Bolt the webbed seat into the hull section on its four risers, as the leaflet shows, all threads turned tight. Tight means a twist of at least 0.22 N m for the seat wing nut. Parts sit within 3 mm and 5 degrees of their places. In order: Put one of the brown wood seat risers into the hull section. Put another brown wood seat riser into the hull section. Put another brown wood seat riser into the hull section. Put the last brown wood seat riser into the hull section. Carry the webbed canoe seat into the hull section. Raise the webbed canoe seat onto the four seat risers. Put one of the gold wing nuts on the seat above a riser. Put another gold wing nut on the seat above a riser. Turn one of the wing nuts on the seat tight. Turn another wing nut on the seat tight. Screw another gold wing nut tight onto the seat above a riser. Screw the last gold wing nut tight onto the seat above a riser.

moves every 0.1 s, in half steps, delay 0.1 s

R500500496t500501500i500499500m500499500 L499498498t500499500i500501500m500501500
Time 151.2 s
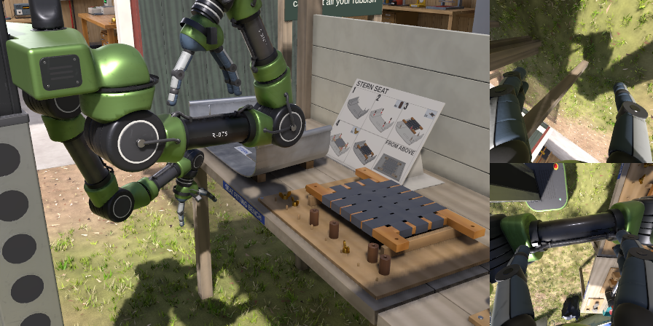C521 R482558503500600500581500558126t500425646i512574647m488574647e519582531 L455706672527588540425545451126t500575645i512426647m488426647e401659590

R502504489492496505500t500509500i500491500m500491500 L494504494498504501500t500491500i500509500m500509500
R505512478480492513500t500512500i500488500m500488500 L487512487498512501500t500488500i500512500m500512500
R514520458460484526500t500511499i500489499m500489499 L478524476495524503500t500489500i500511500m500511500
R523526440440476536500t500510499i500490499m500490499 L470534464494534506500t500489500i500511500m500511500
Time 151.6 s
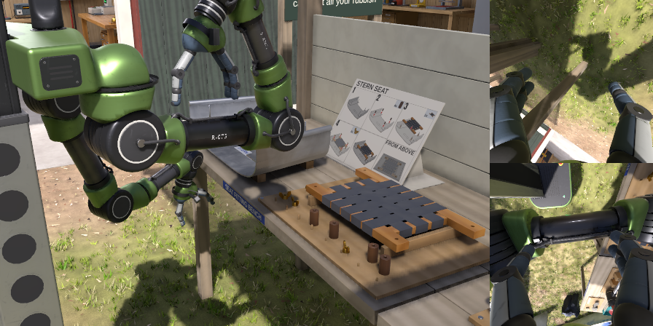C521 R482559501496600493580507560111t500435646i512563647m488563647e519585531 L454708671528588538423544454112t500565646i512436647m488436647e400659589

R536526430425468543500t500511500i500489500m500489500 L467540455492544505500t500489500i500511500m500511500
R545520426419466544500t500512500i500488500m500488500 L467542445490550506500t500489500i500511500m500511500
R557512430416464544500t500512500i500488500m500488500 L470538438490554506500t500489500i500511500m500511500
R567506434415462545500t500512500i500488500m500488500 L474534433490556506500t500489500i500511500m500511500
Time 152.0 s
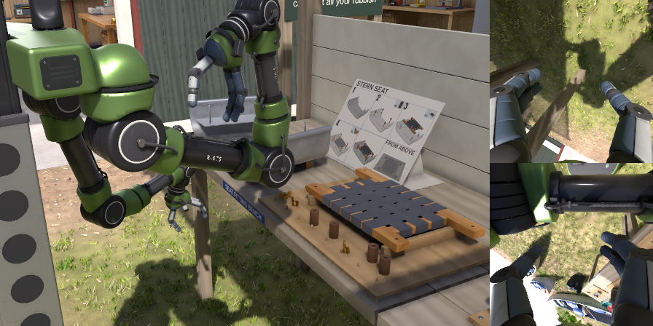C521 R488562489478585452562550560084t500449645i512550647m488550647e514606528 L449714663533591525412540472086t500552646i512449647m488449647e396661584

R579504442414460543500t500512500i500488500m500488500 L480528427489558505500t500489500i500511500m500511500
R588502449415460542500t500512500i500488500m500488500 L485522421489562505500t500489500i500511500m500511500
R597504459417458541500t500512500i500488500m500488500 L492516417490566504500t500489500i500512500m500512500
R603506468417456541500t500512500i500488500m500488500 L498510411492572503500t500488500i500512500m500512500
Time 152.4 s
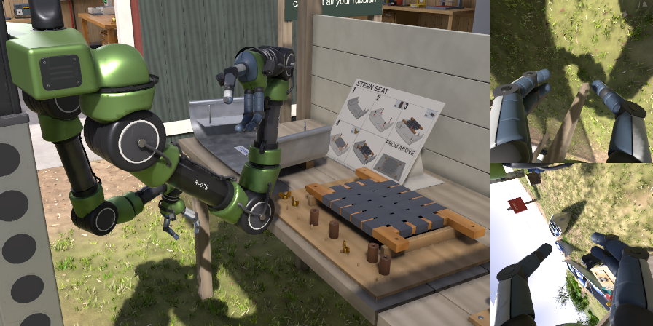C521 R501562479476545414534587536055t500463646i512536647m488536647e501632519 L446719651536593508407536501059t500539646i512462647m488462647e391663577

R609510478419452540500t500504500i500497500m500497500 L505502407492576503500t500488500i500512500m500512500
R613516485420450542500t500514497i500489498m500489498 L510496404493580500500t500491498i500507499m500507499
R615524495422448541500t500503500i500498500m500498500 L516488399493584500500t500496500i500504500m500504500
R616532504423446542500t500513497i500490498m500490498 L522480393494590499500t500492498i500506499m500506499
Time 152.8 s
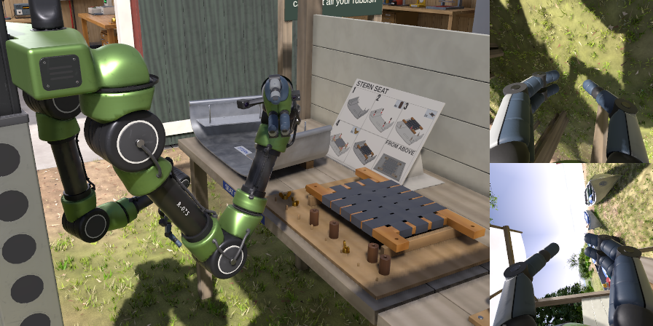C521 R519562475497496400507600496032t500476644i512525646m488525646e485651503 L447720635534593488416536540034t500526645i512474647m488474647e387664570

R615540512428444544500t500498501i500501501m500501501 L532470390497596499500t500485495i500512497m500512497
R611548517432444546500t500507498i500494499m500494499 L537462386500600496500t500501500i500501500m500501500
R603556524436444548500t500495502i500502501m500502501 L541456386501600494500i500496501m500496501
R597562529441444549500 L544452387505602492500
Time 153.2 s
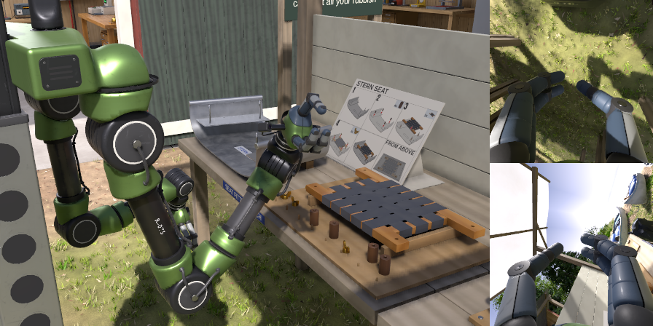C521 R539567478532460414490589455023t500481644i512521646m488521646e466662486 L452715617523593471449537577021t500519644i512480646m488480646e382665565

R586568531448448552500 L546450390506598491500
R576570530455452552500 L546450394506594491500i500499500m500499500
R564568526462460548500t500499500 L542454407506582491500
R549560521471466540500 L535462421506570491500
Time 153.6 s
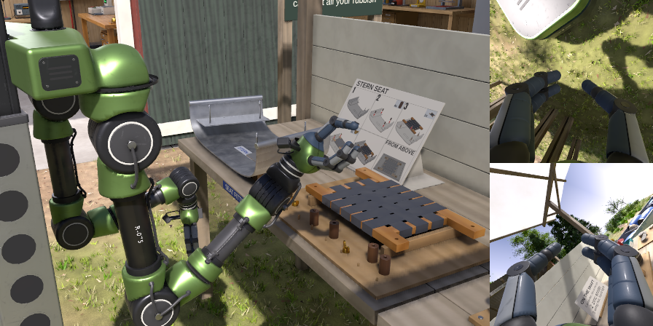C521 R555578485567453443485567427031t500476646i512523646m488523646e450665476 L459707599508593465500535594031t500525645i512476647m488476647e379665563

R539554516478474536500 L529468434505558492500
R531552511483478532500 L527470442505550492500
R525550510484480531500 L527472445505546492500
R524550511484480531500 L525472446507544493500
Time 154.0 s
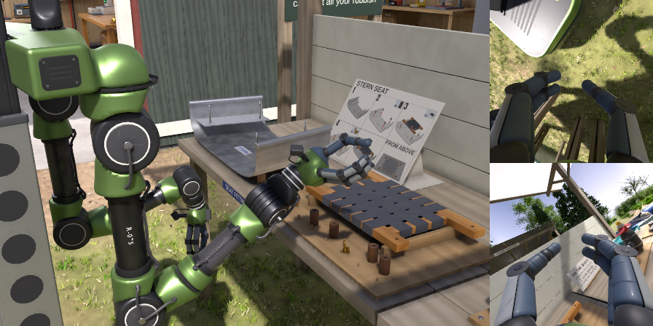C521 R562588488583461460485553417031t500475646i512523646m488523646e443665473 L465701588500594467533531589031t500525645i512476647m488476647e379665563

R524558511484478534500 L527472442507548493500
R524566511484476541500 L532468435508554490500
R522586512482474554500 L541460419511566488500
R518608513481470567500 L549454402516578485500
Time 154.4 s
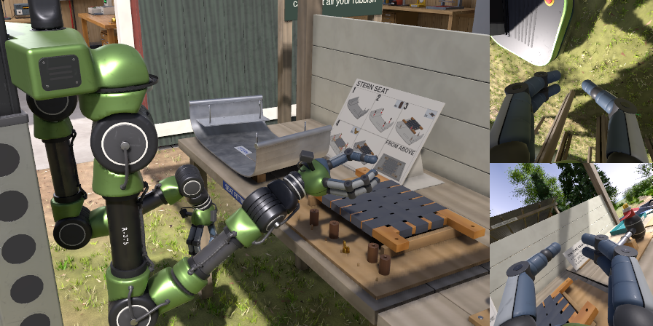C521 R566598491594477474486542410031t500475646i512523646m488523646e441665472 L469697578496596472558525577031t500525645i512476647m488476647e380665563

R506626510480468577500 L554450392520586483500
R491630508480466584500 L558450390521588482500
R475620506482468580500 L557456400520578483500
R465604505484472572500 L551464416518566484500
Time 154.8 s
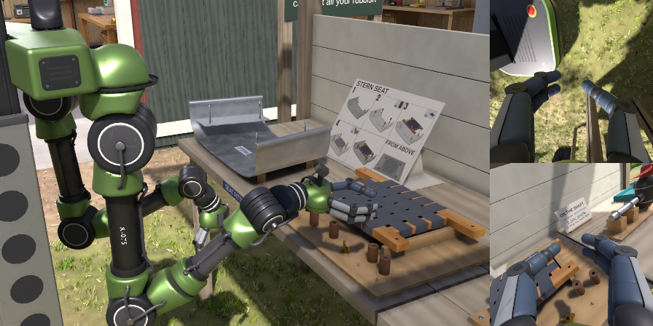C521 R567618494598516493489525404031t500475646i512523646m488523646e440665473 L479689562494599487590511543031t500525645i512476647m488476647e385665563

R464580504487478558500 L543472434515552486500
R466560503489484545500 L533480451512538490500
R474538500493490530500 L522486467507524493500
R485520498496494517500
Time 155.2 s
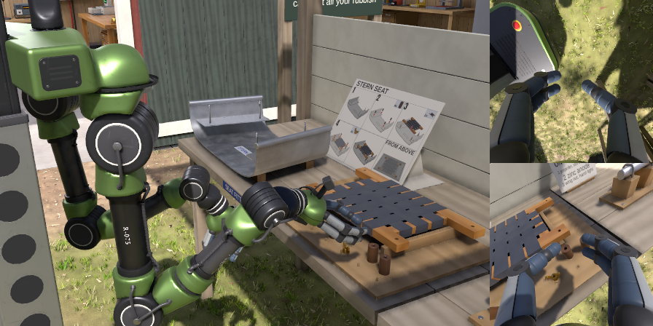C521 R561632496589547502494515401031t500475646i512523646m488523646e445665474 L486684551499600497599501515031t500525645i512476647m488476647e391664562

hold
hold
hold
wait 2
L501500497
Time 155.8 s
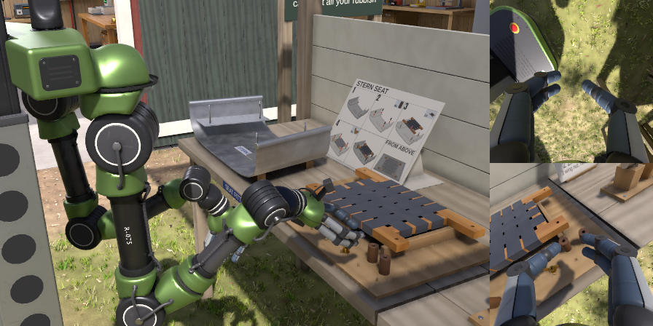C521 R560634496586551503495513401031t500475646i512523646m488523646e446665474 L487684550500600497599500512031t500525645i512476647m488476647e392664562

R501500497
hold
R500500496
R500500496
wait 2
L499498498
R499496498 L499494498
R499486498e504486500 L499486498e500486500
R499474498e503474501 L499476498e500474500
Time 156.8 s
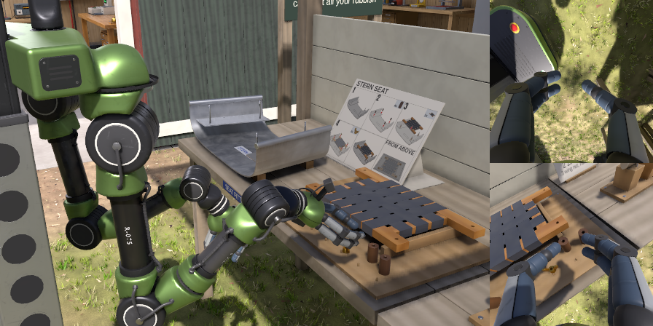C521 R560634495586551503495513401031t500475646i512523646m488523646e446665474 L487683550500600497599500512031t500525645i512476647m488476647e392664562

R501464497e502460499 L501464497e500460500
R501456497e503452501 L499454498e500452500
R501446497e507448500 L501444497e504448500
R501434497e514446500 L499434498e507446500
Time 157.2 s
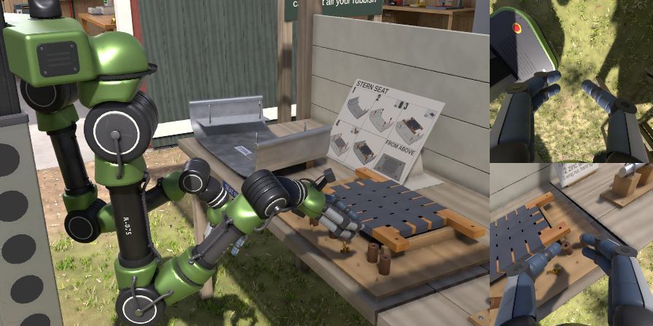C521 R560628495586551503495513401031t500475646i512523646m488523646e446659474 L487677550500600497599500512031t500525645i512476647m488476647e392659562

R498438497e510446501 L501438497e506446498
R498442497e507446500 L499442498e503446501
R498448497e503446501 L499446498e503446501
R501446497e504446500 L499446498e502446499
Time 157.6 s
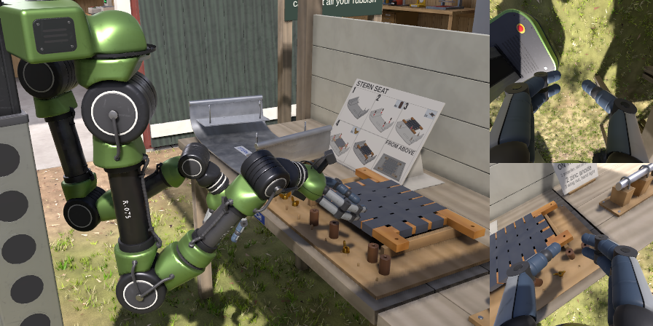C521 R560617495586551503495513401031t500475646i512523646m488523646e447651474 L487667550500600497599500512031t500525645i512476647m488476647e393650561

R501446497e504446500 L499446498e503446501
R501448497e503446501 L501448497e500446500
R499446498e503446501 L501446497e503446501
R499448498e503446501 L501448497e500446500
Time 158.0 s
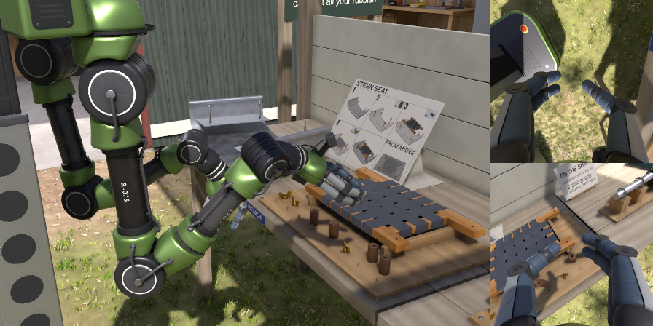C521 R560608495586551503495513401031t500475646i512523646m488523646e448642474 L487658550500600497599500512031t500525645i512476647m488476647e393641562

R499446498e504446500 L499444498e503446501
R500448496e503446501 L499446498e500446500
R500448496e503446501 L499448498e500446500
R500446496e503446501 L499446498e500446500
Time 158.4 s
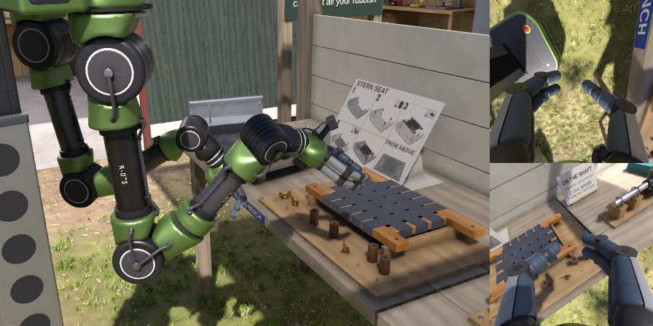C521 R560599495586551503495513401031t500475646i512523646m488523646e448633474 L487649550500600497599500512031t500525645i512476647m488476647e393632561

R501448497e503446501 L499448498e500446500
R499446498e503446501 L501446497e503446501
R499446498e504446500 L501446497e503446501
R498446497e504446500 L501446497e503446501
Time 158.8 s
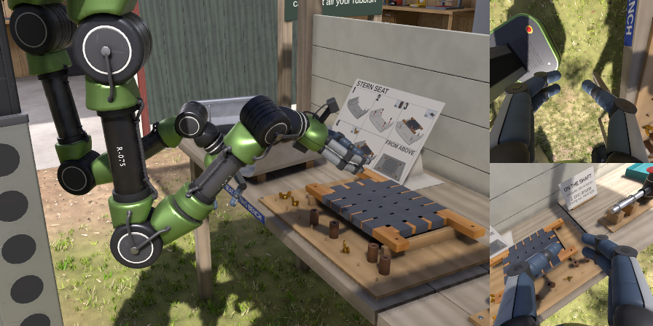C521 R560590496586551503495513401031t500475646i512523646m488523646e448624474 L487640550500600497599500512031t500525645i512476647m488476647e393623562

R500446496e504446500 L499446498e503446501
R500448496e503446501 L499448498e500446500
R501448497e503446501 L499446498e500446500
R501450497e500446500 L500448496e500446500
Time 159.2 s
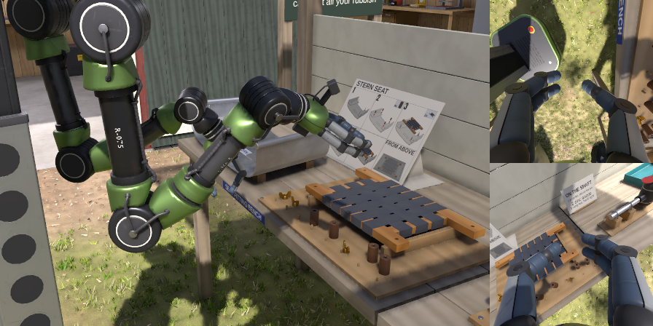C521 R560581495586551503495513401031t500475646i512523646m488523646e448615474 L487631550500600497599500512031t500525645i512476647m488476647e393614562

R499446498e503446501 L500446496e503446501
R498446497e503446501 L500446496e503446501
R498448497e503446501 L499448498e500446500
R500456496e497446499 L499454498e498446501
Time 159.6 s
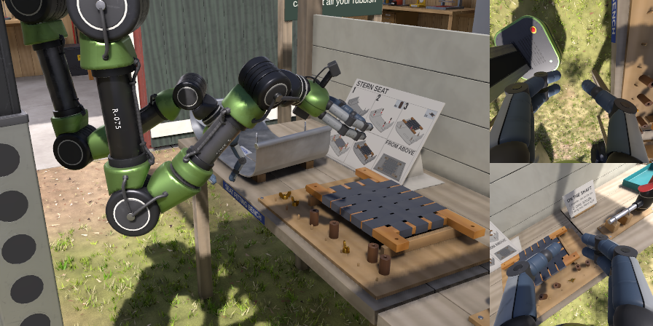C521 R560573496586551503495513401031t500475646i512523646m488523646e447606474 L487622550500600497599500512031t500525645i512476647m488476647e393605562

R500466496e493452500 L499464498e496452500
R500476496e496464500 L501474497e498466501
L501486497
hold
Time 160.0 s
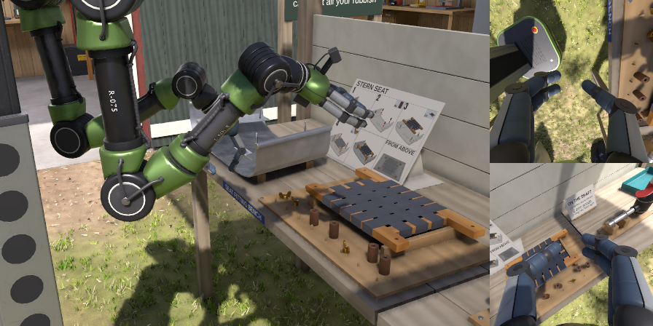C521 R560567495586551503495513401031t500475646i512523646m488523646e446598474 L487616550500600497599500512031t500525645i512476647m488476647e392597562

hold
hold
B503502498
B512506494
B524512487
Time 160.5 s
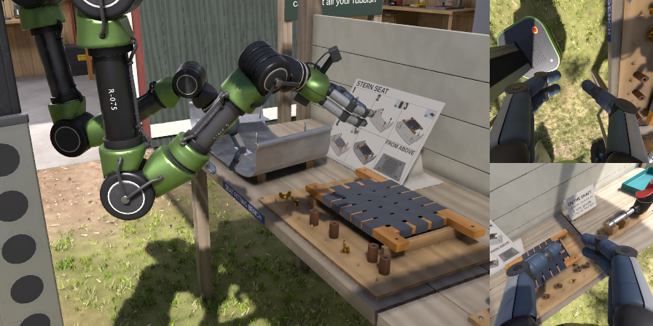C521 R560567495586551503495513401031t500475646i512523646m488523646e446597474 L487616550500600497599500512031t500525645i512476647m488476647e392597562

B536518480
R507502507 B545522475
B552525472
B556526470
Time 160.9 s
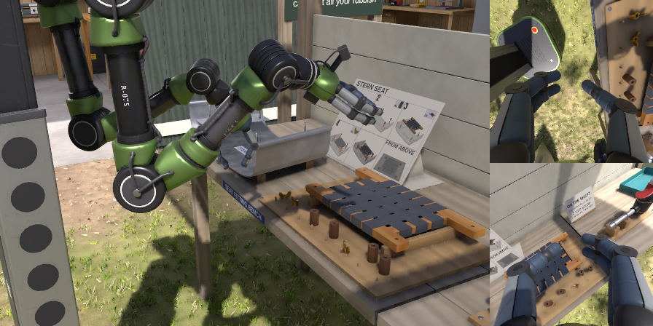C521 R567567499586551498490514401031t500475646i512523646m488523646e452597485 L497616558500600498600500506031t500525645i512476647m488476647e403597576

B555527471
B550525473
B543521476
B533516481
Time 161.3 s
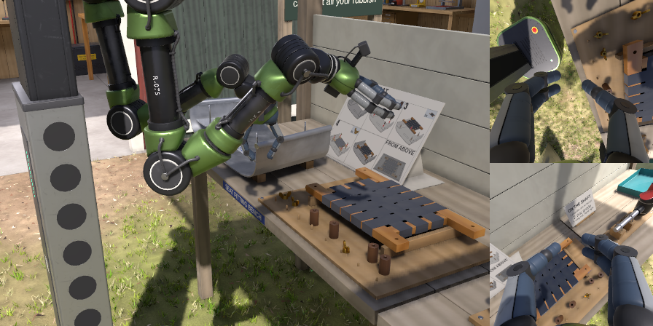C521 R579567509586551490481513403031t500475646i512523646m488523646e463597503 L514616573500600497600500498031t500525645i512476647m488476647e422597598

B522511488
B509505495
hold
hold
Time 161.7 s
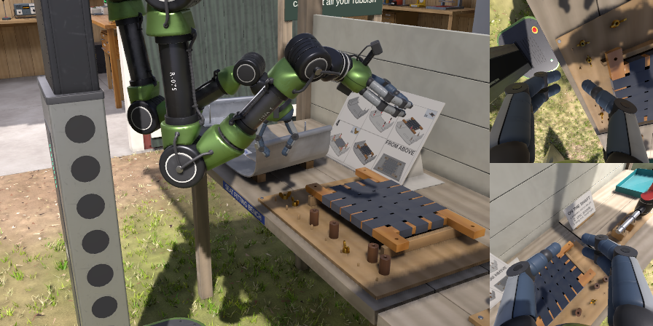C521 R585567512585551487477513404031t500475646i512523646m488523646e468597511 L523616579499600497600501494031t500525645i512476647m488476647e431597607

hold
hold
hold
hold
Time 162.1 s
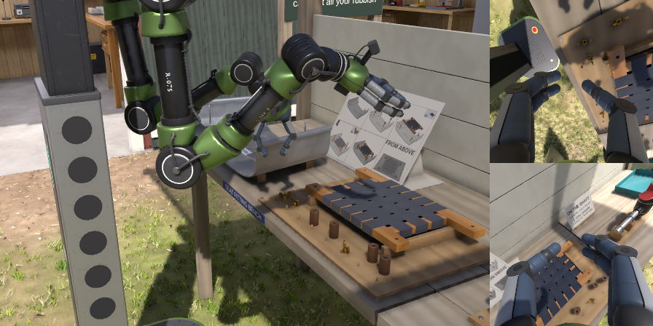C521 R584567510585551487477514404031t500475646i512523646m488523646e468597510 L521616577500600498600500494031t500525645i512476647m488476647e431597607

hold
hold
hold
hold
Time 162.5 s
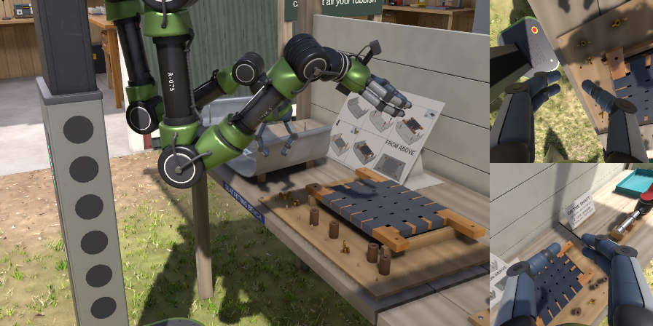C521 R584567511585551487477513404031t500475646i512523646m488523646e468597511 L522616578499600497600500494031t500525645i512476647m488476647e431597607

hold
R501520494504504507500 L507504493
R503544486508508516500 L518510479
R505580475516516528500 L534516460502502499500
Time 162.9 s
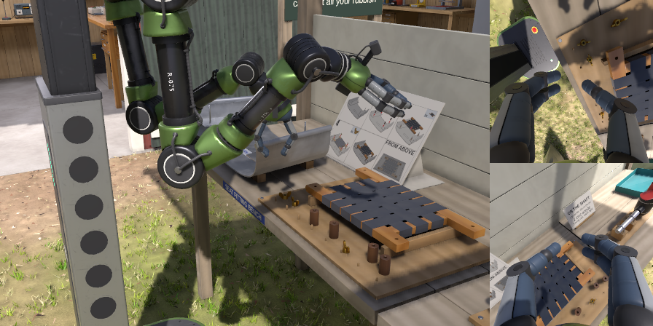C521 R584567511585552487477514404031t500475646i512523646m488523646e468597511 L522616578499600497600500494031t500525645i512476647m488476647e431597607

R506606468520522539500 L546520442
R503622460525528546500 L557520426501504497500
R499628458527530549500 L563520412501506497500
R494630454530534550500 L564520400501508497500
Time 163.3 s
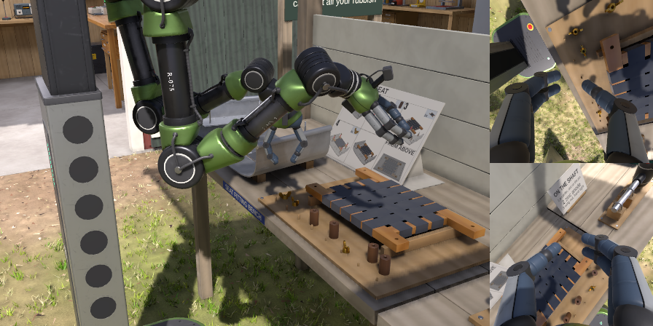C521 R585584506571568485464518409031t500475646i512523646m488523646e469597510 L529619569500600498600500493031t500525645i512476647m488476647e438595603

R490628454530538550500 L566520391501510497500
R486630452531542552500 L567524386501512497500
R483628454531544552500 L569528385501512497500
R480626458530544550500 L564538393500512500500
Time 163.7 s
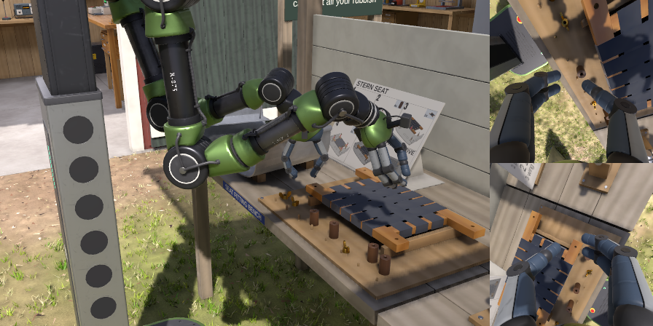C521 R584606498545588486440518422031t500475646i512523646m488523646e472597510 L541623552500600499599499487031t500525645i512476647m488476647e450591594

R479620464526542548500 L560546405500510500500
R479606471522538543500 L551552424500508500500
R479590478518532539500 L542552443499508498500
R480568484514526529500 L528546463
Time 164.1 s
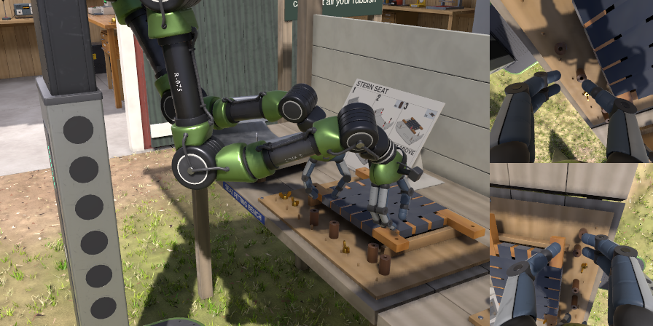C521 R581627491516599494420509441031t500475646i512523646m488523646e477597508 L552631535500600500598500481031t500525645i512476647m488476647e461584585

R484550489508518521500 L519538478499504498500
R488530496505512511500 L510522489
R494512499502506506500 L504510495
R496502500
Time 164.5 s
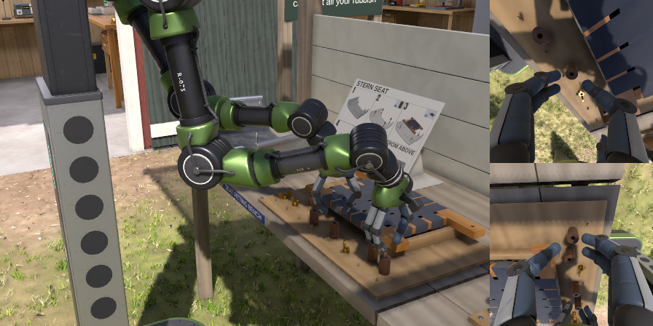C521 R578637489501600500412501452031t500475646i512523646m488523646e480596507 L556638530500600500598500478031t500525645i512476647m488476647e466580581

hold
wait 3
L497498502
R497496502 L495498503
hold
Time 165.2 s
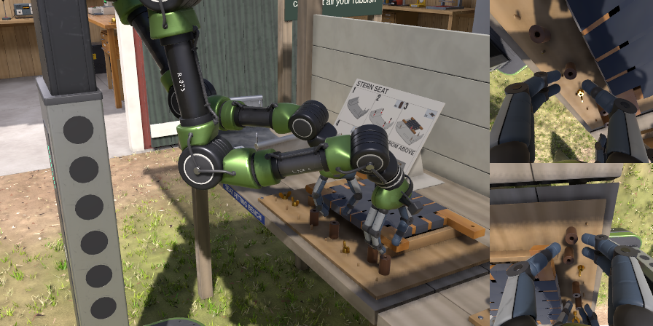C521 R578638489500600500412500453031t500475646i512523646m488523646e480596507 L556638530500600500598500478031t500525645i512476647m488476647e466580581

L497496502
hold
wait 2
R501512502 L501502502500506500500
R503528501 L503508501500514500500
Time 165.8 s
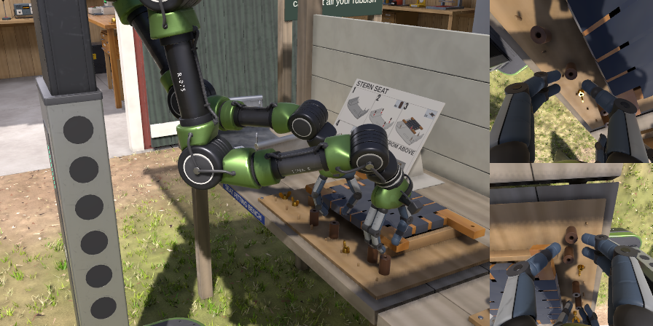C521 R577638489500600500412500453031t500475646i512523646m488523646e480596507 L556638530500600500598500478031t500525645i512476647m488476647e466580581

R503542501502498499500 L503520501500518500500
R503548501 L501530502500520500500
R500544500 L498540501
R498536501 L498544501500508500500
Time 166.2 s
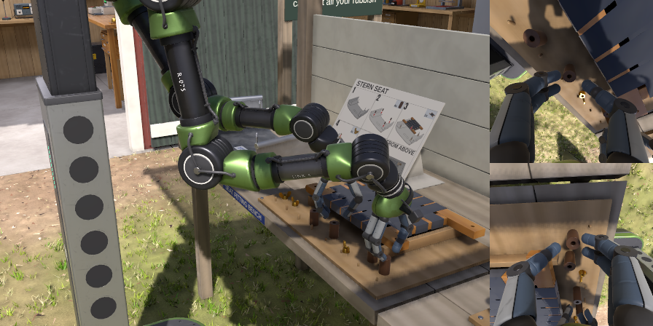C521 R578644489500600500412500453031t500475646i512523646m488523646e480596507 L557641530500600500595500470031t500525645i512476647m488476647e467579581

L496540500
L497532502
hold
L498508501
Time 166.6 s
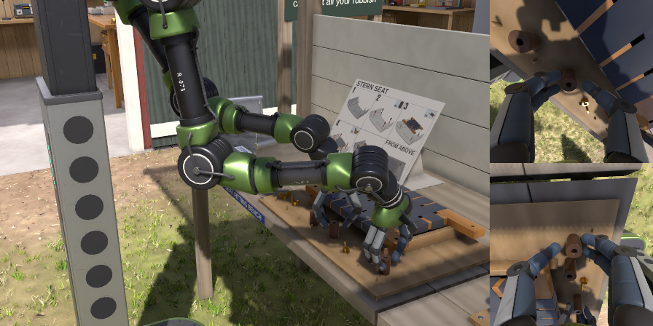C521 R578648489500600501412500452031t500475646i512523646m488523646e480596507 L557647530500600500594500467031t500525645i512476647m488476647e467579581

hold
hold
hold
Rt500505500i500495500m500495500 Lt500496500i500505500m500505500
hold
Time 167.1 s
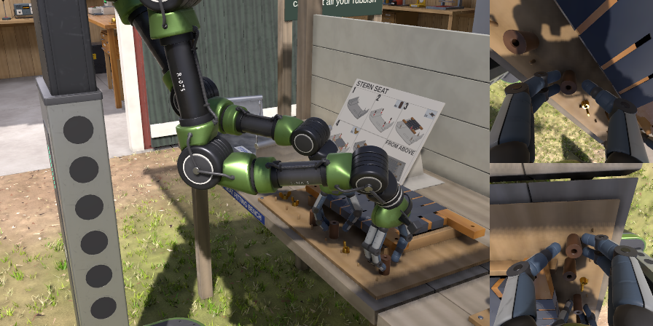C521 R578648489500600501412500452031t500475646i512523646m488523646e480596507 L557649530500600500594500467031t500525645i512476647m488476647e468579581

Rt500505500i500495500m500495500 Lt500496500i500505500m500505500
Rt500505500i500495500m500495500 Lt500496500i500505500m500505500
Rt500505500i500495500m500495500 Lt500496500i500505500m500505500
Rt500505500i500495500m500495500 Lt500496500i500505500m500505500
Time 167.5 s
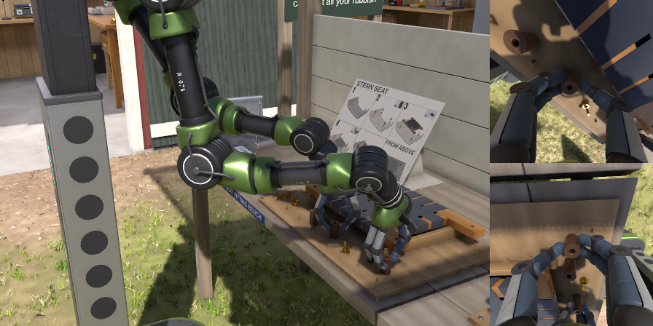C521 R578648489500600501412500452018t500482646i512517647m488517647e480596507 L557649530500600500594500467020t500519645i512482647m488482647e468579581

Rt500500499i500495500m500501500 Lt500501500i500505500m500505500
R497500499t500504498i500498499m500497499 Lt500497499i500502499m500502499
Rt500510496i500494497m500493497 Lt500491497i500506498m500506498
Rt500512496i500493497m500491497 Lt500485494i500509496m500509496
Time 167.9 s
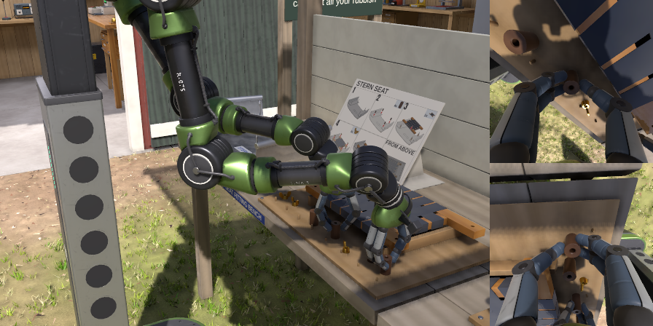C521 R578649489500600500412500452015t500483645i512515647m488516647e480596507 L557649530500600500594500467017t500519645i512485647m488485647e468579581

R498498501 Lt500485494i500510496m500510496
Li500511495m500511495
Ri500492497m500491497
Li500511496
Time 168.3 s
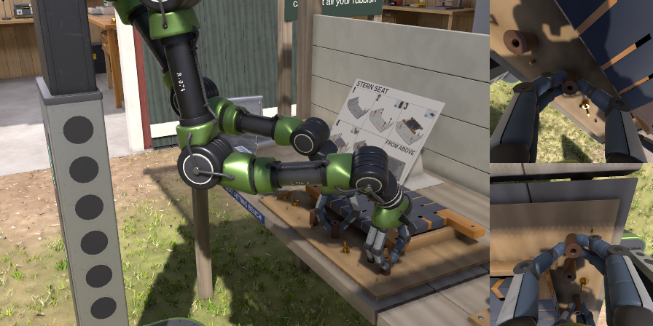C521 R578649489500600501412500452013t500485645i512515646m488515646e480596507 L557649530500600500594500467014t500516644i512486646m488485646e468579581

Rt500510496 Lm500511496
Rt500511496i500491497
R498496501m500490497 L497496502
R498484501 L497484502
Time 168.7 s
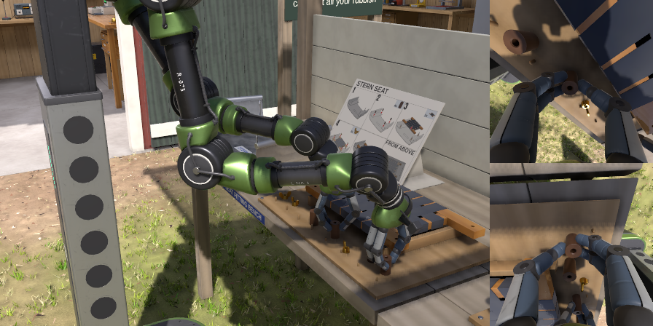C521 R578649489500600500412500452013t500485645i512515646m488515646e480596507 L557649530500600500594500467014t500516644i512486646m488485646e468579581

R498468501m500490496 L496470505
R497446502t500512495i500490496 L493454519500496500500
R497428507m500489496 L490446540500492500500
R493414526500498500500 L486442571500484500500
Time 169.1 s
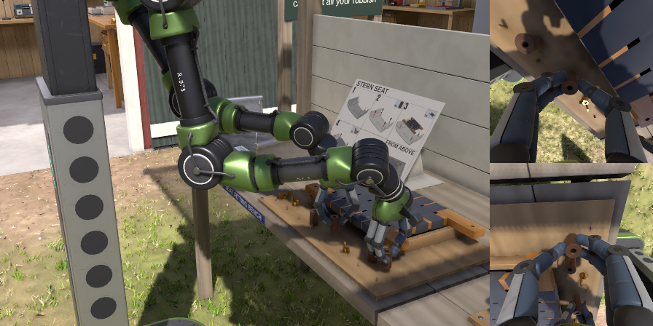C521 R578643489500600500412500452012t500485645i512514646m488515646e480596507 L557644532500600500595500468014t500516644i512486646m488485646e467580582

R490408551500494500500 L479444597500478500500
R486412582500488500500t500513495m500489496 L474444616500472500500
R482422606500482500500i500489496 L472446627500468500500
R479434620500478500500 L472446631501466502500
